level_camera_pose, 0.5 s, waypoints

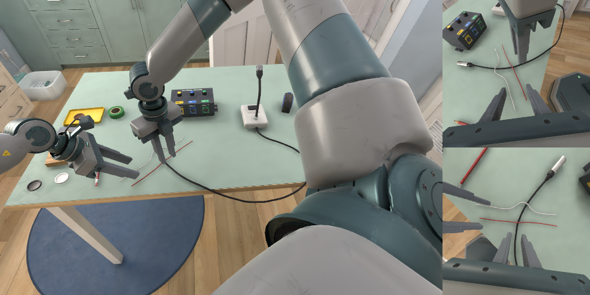R -167 535 449, 0 100 0, 69 0 72, 26. L -272 543 410, 47 83 31, 55 0 -83, 55. Camera 1398, 0 74 67, 100 0 0
R458634362500600500569500572026 L432636353547583531555500417055

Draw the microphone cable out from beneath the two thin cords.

R458637362500600500569500572023 L432640353547583531555500417033
